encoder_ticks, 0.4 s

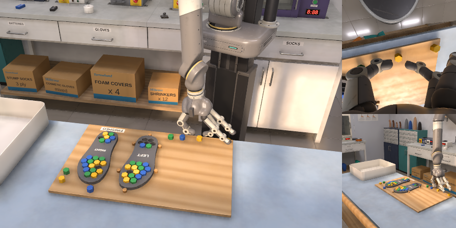R joints 2 46 10 132 12 4 -108, 412 87 46, -2 13 -99, -15 98 14, 29, tips 0 -27 158, 30 125 157, 0 25 160, -30 122 159. Torso joints 881. Base. Camera 1385 535 862, -71 -42 -56, -52 86 1
2070,2570,2160,3549,2188,2092,821,29,0,-27,158,30,125,157,0,25,160,-30,122,159,881,0,0,2048

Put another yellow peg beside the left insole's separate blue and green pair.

2072,2594,2162,3543,2189,2071,826,19,0,-22,158,30,125,157,0,18,160,-30,124,157,881,0,0,2048
